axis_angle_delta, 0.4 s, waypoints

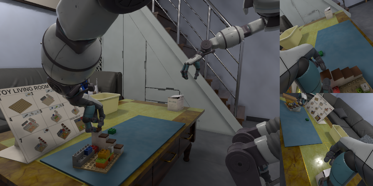R 543 -458 276, 0 0 -100, 70 71 0, 50, tips 22 23 153, 30 93 155, 6 93 154. L 651 370 95, -15 -4 -99, -33 94 1, 14, tips 24 -33 133, 26 -81 135, 9 -56 79. Camera 105 865 369, 55 -82 -16, -83 -56 1

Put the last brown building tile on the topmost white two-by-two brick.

right position: 0.0 0.0 0.0; gripper: 5.0; thumb: 0.0 0.0 0.0; index: 0.0 0.0 0.0; middle: 0.0 0.1 0.0
left position: 0.0 0.0 0.9; gripper: 2.1; thumb: 0.0 0.2 0.0; index: -0.1 -0.3 0.0; middle: 0.0 0.0 0.7
